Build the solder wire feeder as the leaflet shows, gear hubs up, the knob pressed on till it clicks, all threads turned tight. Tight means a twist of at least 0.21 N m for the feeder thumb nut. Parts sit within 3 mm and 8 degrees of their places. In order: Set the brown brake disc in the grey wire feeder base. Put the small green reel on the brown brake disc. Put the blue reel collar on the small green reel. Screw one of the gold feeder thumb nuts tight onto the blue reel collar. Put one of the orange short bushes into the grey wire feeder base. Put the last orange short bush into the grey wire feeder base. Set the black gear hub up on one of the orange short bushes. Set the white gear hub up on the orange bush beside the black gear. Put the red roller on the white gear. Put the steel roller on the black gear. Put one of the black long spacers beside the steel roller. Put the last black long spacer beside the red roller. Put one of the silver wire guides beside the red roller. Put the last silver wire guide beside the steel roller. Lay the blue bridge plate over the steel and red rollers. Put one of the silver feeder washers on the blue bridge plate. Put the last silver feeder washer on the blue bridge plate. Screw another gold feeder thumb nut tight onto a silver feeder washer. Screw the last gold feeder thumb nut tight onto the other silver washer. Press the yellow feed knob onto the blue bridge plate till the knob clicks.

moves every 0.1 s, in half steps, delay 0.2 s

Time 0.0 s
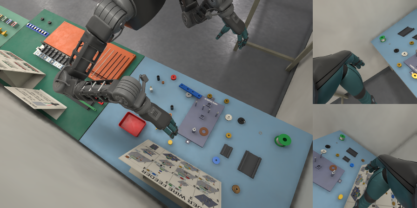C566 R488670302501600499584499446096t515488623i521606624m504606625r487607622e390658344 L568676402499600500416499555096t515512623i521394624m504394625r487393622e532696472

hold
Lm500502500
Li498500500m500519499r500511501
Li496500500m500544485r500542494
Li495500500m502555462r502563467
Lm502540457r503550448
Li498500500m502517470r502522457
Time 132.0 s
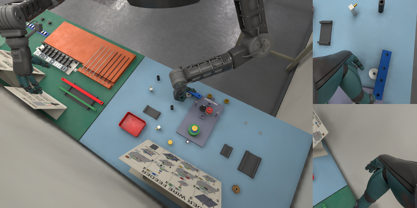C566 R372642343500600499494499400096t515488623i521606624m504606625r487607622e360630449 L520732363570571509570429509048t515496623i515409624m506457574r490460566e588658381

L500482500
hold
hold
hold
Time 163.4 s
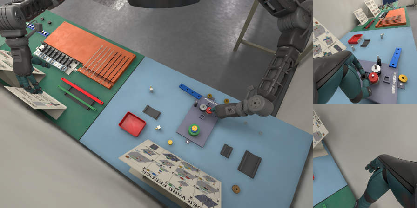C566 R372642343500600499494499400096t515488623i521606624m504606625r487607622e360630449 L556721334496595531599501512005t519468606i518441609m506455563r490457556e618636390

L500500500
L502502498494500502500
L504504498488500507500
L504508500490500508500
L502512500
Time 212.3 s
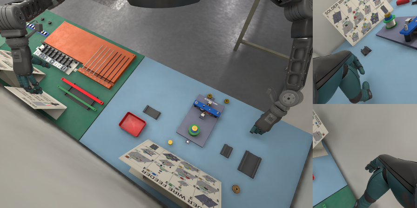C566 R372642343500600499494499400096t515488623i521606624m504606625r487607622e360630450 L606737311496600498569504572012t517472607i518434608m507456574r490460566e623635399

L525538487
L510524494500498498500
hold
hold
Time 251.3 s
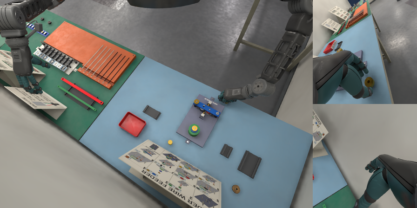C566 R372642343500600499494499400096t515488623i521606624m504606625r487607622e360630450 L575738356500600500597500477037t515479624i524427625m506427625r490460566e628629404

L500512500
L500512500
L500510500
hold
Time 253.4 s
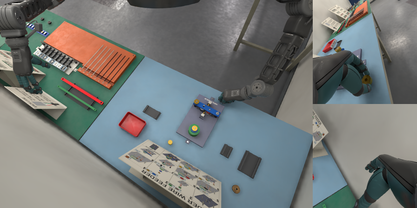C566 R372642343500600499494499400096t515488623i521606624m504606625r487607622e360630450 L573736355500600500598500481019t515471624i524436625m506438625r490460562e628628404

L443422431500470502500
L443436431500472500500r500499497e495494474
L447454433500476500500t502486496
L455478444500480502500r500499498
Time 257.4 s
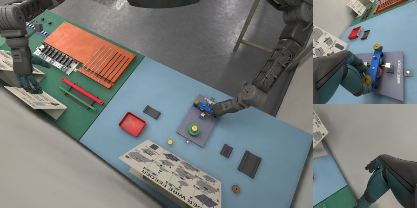C566 R372642343500600499494499400096t515488623i521606624m504606625r487607622e360630449 L556726333503600503599497512022t515473625i524436625m506438625r490456555e623632395

L482500499t500509500i500490500m500486500r500502506
L475500483t500506500m500490500r500503506
L473500471m500497500r500502507
L467500474t499498500
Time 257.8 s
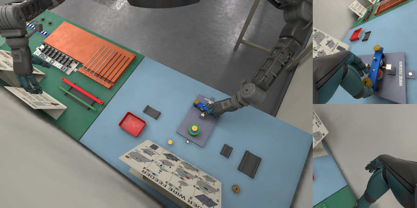C566 R372642343500600499494499400096t515488623i521606624m504606625r487607622e360630449 L553726332500600500599500512046t516485625i524425625m507424625r490459561e623633395

L459498486r500500503
L456500508t499491499r500500502
L459500526t502490499
L484502541t506490499
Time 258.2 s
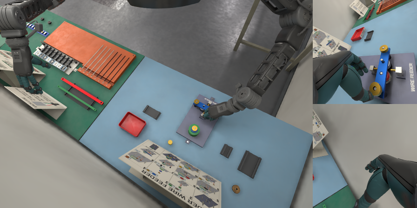C566 R372642343500600499494499400096t515488623i521606624m504606625r487607622e360630449 L547726329500600499599500512048t510487624i524424625m507425625r490460565e620636392

L512504545t507495500
L535502530t503500500
L539500512t501504501
L537500490t499507501
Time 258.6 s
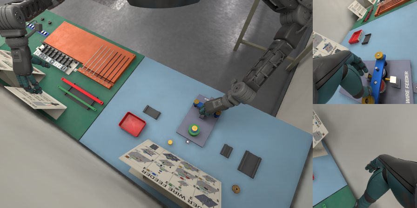C566 R372642343500600499494499400096t515488623i521606624m504606625r487607622e360630449 L547726337500600500599500512035t517475623i524424625m507425625r490460566e622634395

L531500471t498508501
L514500459t496508501
L494498456t493506501
L474498467t492501500
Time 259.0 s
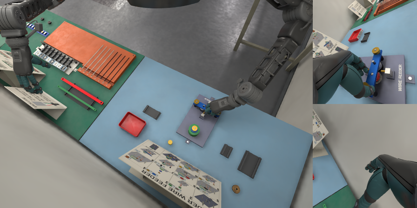C566 R372642343500600499494499400096t515488623i521606624m504606625r487607622e360630449 L553727334500600500599500512044t521484624i524424625m507425625r490460566e623633396

L459498482t493496500e483510477
L456500506t496493499
L459500524t500490500
L480502541t504489500
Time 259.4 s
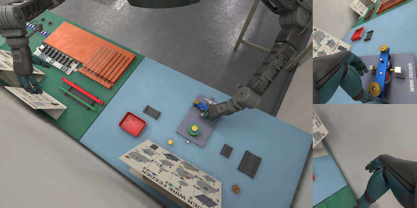C566 R372642343500600499494499400096t515488623i521606624m504606625r487607622e360630449 L546726330501600499599500512049t507489624i524424625m507425625r490460566e620636392

L506502546t508491500
L532504534t509497500
L543504514t508502501
L540502492t505507501
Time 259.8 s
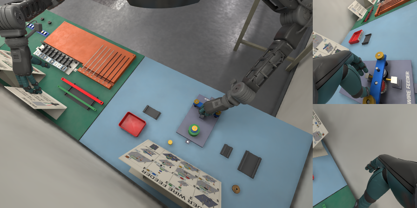C566 R372642343500600499494499400096t515488623i521606624m504606625r487607622e360630450 L547726337500600500599500512033t515472623i524424625m507425625r490460566e622634395

L533502474t501510501
L514500461t497511501
L494498456t494509501
L476496463t492505500
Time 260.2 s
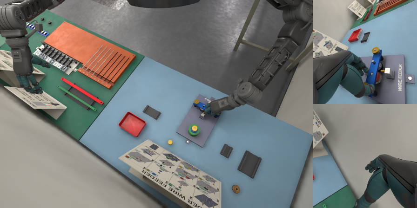C566 R372642343500600499494499400096t515488623i521606624m504606625r487607622e360630449 L553727334500600501599500512042t524481624i524424625m507425625r490460566e623633395

L459498478t491498500
L454500504t493492500
L457500524t497488500
L480500541t503486500
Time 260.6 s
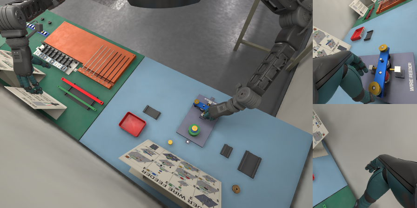C566 R372642343500600499494499400096t515488623i521606624m504606625r487607622e360630449 L548727329501600499599499512054t509493624i524424625m507425625r490460566e620636392

L506502546t508488500
L532504536t510494500
L541504516t509501501
L540504492t506506501
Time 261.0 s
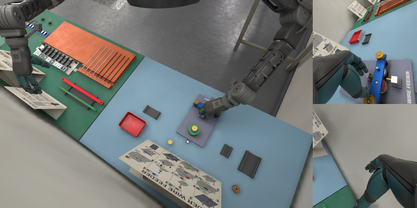C566 R372642343500600499494499400096t515488623i521606624m504606625r487607622e360630450 L547727336500600500599500512033t512472623i524424625m507425625r490460566e622634395

L535502476t502510502
L528500465t498512501
L520498467t494511501
L517498485t492507500
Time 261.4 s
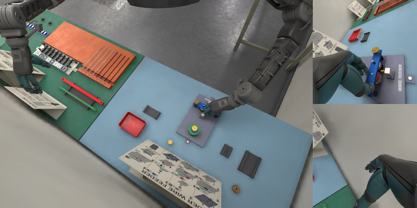C566 R372642343500600499494499400096t515488623i521606624m504606625r487607622e360630449 L553727334500600500599500512039t524479624i524424625m507425625r490460566e623633396

L516498509t494502500
L513500517t497498500
Lt499497500
hold
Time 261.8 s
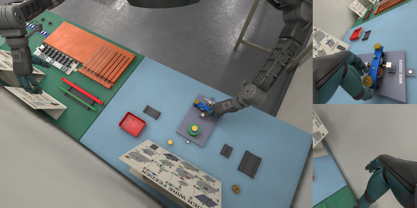C566 R372642343500600499494499400096t515488623i521606624m504606625r487607622e360630449 L557727334500600500599500512044t515484624i524424625m507425625r490460566e624632397

hold
hold
L490500500e498498492
L478502497
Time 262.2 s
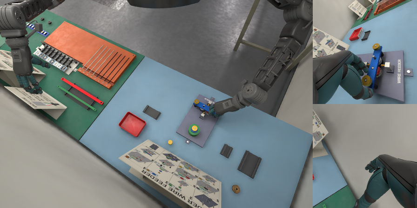C566 R372642343500600499494499400096t515488623i521606624m504606625r487607622e360630450 L556727334500600500599500512043t515482624i524424625m507425625r490460566e624632397

L473500485
L473500473
L469500472t500497500
L459500484t499494500
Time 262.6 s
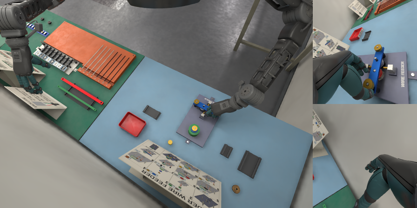C566 R372642343500600499494499400096t515488623i521606624m504606625r487607622e360630449 L552727331501600500599499512048t516488625i524424625m507425625r490460566e622634394

L454500508t500491499
L459502528t502489499
L484504543t505490500
L512504545t506496500
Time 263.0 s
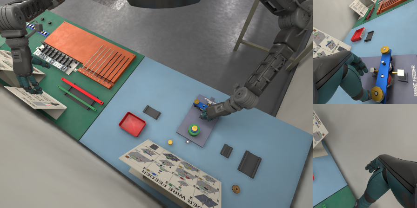C566 R372642343500600499494499400096t515488623i521606624m504606625r487607622e360630449 L545727331500600499599500512042t511481624i524424625m507425625r490460566e619636392

L535500528t502502500
L540500510t500504500
L537502490t498507501
L531502473t497508501
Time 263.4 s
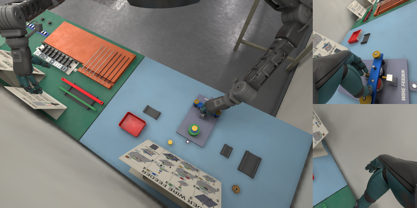C566 R372642343500600499494499400096t515488623i521606624m504606625r487607622e360630449 L548727337500600500599500512036t518475623i524424625m507425625r490460566e623633396

L514500461t495508501
L494498456t493506500
L474498463t492501500
L459498482t493496500
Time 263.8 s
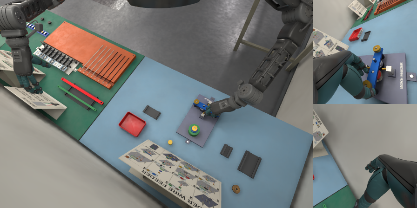C566 R372642343500600499494499400096t515488623i521606624m504606625r487607622e360630449 L552728332500600500599499512049t518488625i524424625m507425625r490460566e622634394

L456500506t496493500
L461500526t500490500e498498496
L482500539t505490500
L508502544t509492500
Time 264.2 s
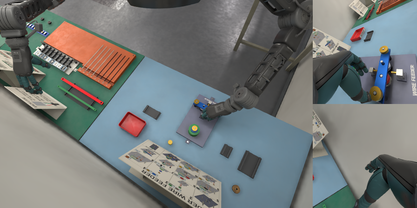C566 R372642343500600499494499400096t515488623i521606624m504606625r487607622e360630449 L544727332500600499599500512044t506483624i524424625m507425625r490460566e619636392

L532504536t510497500
L541504518t509502500
L540504492t506507501
L533502474t501508501
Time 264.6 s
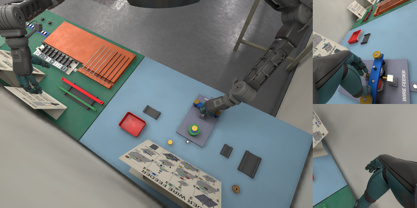C566 R372642343500600499494499400096t515488623i521606624m504606625r487607622e360630450 L548727337500600500599500512034t517473623i524424625m507425625r490460566e623633396

L524500465t499508501
L520498467t494507501
L521496483t492507501
L516498509t493502500
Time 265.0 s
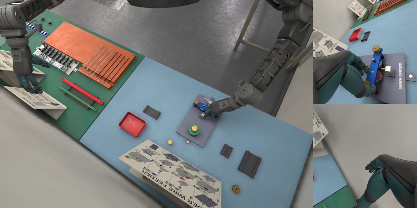C566 R372642343500600499494499400096t515488623i521606624m504606625r487607622e360630450 L554728333500600500599500512043t521483624i524424625m507425625r490460566e622633395

L511500519t497499500
L506500508t499497500
hold
hold
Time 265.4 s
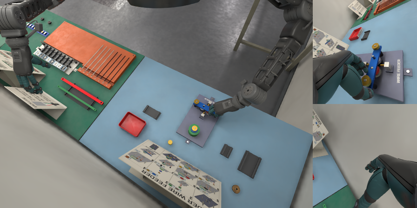C566 R372642343500600499494499400096t515488623i521606624m504606625r487607622e360630450 L556727334500600500599500512044t515483625i524424625m507425625r490460566e624632396

hold
hold
Lt500495500i500505500m500504501
hold
Lt500495500i500505500m500505500
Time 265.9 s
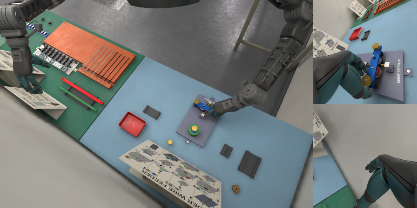C566 R372642343500600499494499400096t515488623i521606624m504606625r487607622e360630450 L556727334500600500599500512040t515481625i524425625m507426625r490460566e624632396

Lt500495500i500505500m500506500
Lt500495500i500505500m500506500
Lt500495500i500505500m500506500
Lt500495500i500505500m500506500
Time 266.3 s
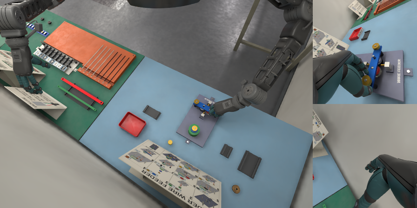C566 R372642343500600499494499400096t515488623i521606624m504606625r487607622e360630450 L556727334500600500599500512027t515474625i524432625m507433626r490460566e624632396

Lt500500499i500505500m500506500
Li500506500m500501499
Lt500491498i499503499m499505498
Lt502476493i498508497m499510495r500500497
